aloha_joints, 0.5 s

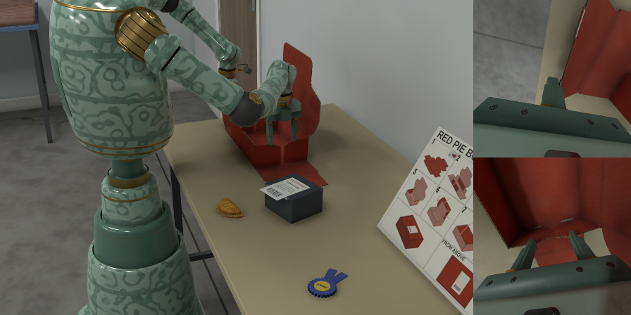R joints 52 18 -63 84 86 -115 4, 471 -88 872, 2 1 -100, 100 -2 2, 65. L joints 84 53 -120 92 98 -63 60, 423 342 830, -3 1 -100, -1 -100 -1, 0. Torso joints 390. Base. Camera -166 -1721 1638, 26 87 -43, 95 -30 -2
[1.469, 0.927, -2.099, 1.613, 1.710, -1.091, 1.050, 0.00, 0.914, 0.314, -1.105, 1.467, 1.509, -2.002, 0.062, 0.59, 0.390, 0.000, 0.000, 0.000]

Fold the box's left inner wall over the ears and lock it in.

[1.591, 0.845, -2.079, 1.617, 2.007, -1.356, 1.115, 0.14, 0.906, 0.303, -1.104, 1.427, 1.496, -1.981, 0.028, 0.61, 0.389, 0.000, 0.000, 0.000]
